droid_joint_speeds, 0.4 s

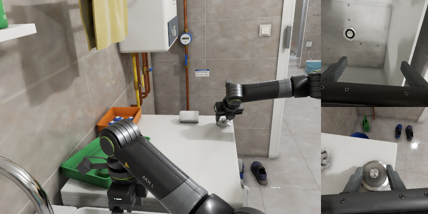R joints -10 77 87 37 -69 81, 390 -756 30, 17 -62 -77, -97 -26 0, 47. L joints 67 -18 52 1 -115 30, 615 -63 97, 0 0 -100, 0 -100 0, 110. Torso joints 680. Camera 433 402 573, 19 -90 -38, -98 -18 -6

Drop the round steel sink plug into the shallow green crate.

[0.00, -0.01, 0.00, 0.00, -0.01, 0.00, 1.00, 0.00, 0.00, 0.00, 0.00, 0.00, 0.00, 0.00, 0.000]
